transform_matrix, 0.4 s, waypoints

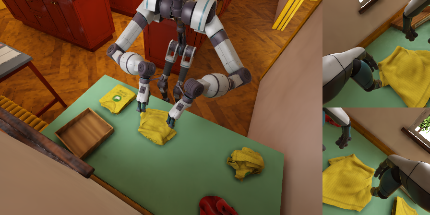R 728 104 140, 1 1 -100, 98 18 2, 40, tips 21 28 153, 30 88 154, 6 88 155. L 730 320 140, 1 0 -100, -98 17 -1, 40, tips 21 -28 153, 30 -88 154, 6 -88 154. Base. Camera 1206 466 974, -51 -26 -82, -48 88 2
right matrix: -0.176 0.984 0.015 0.728 0.984 0.176 0.013 0.104 0.010 0.017 -1.000 0.140; gripper: 0.040; thumb: 0.021 0.028 0.153; index: 0.030 0.088 0.154; middle: 0.006 0.088 0.155
left matrix: -0.173 -0.985 0.010 0.730 -0.985 0.173 -0.002 0.320 0.000 -0.010 -1.000 0.140; gripper: 0.040; thumb: 0.021 -0.028 0.153; index: 0.030 -0.088 0.154; middle: 0.006 -0.088 0.154
base: 0.000 0.000 0.000

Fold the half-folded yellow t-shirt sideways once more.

right matrix: -0.146 0.989 0.003 0.660 0.989 0.146 0.008 0.088 0.008 0.004 -1.000 0.140; index: 0.030 0.088 0.155
left matrix: -0.133 -0.991 0.003 0.659 -0.991 0.133 0.001 0.321 -0.001 -0.003 -1.000 0.139
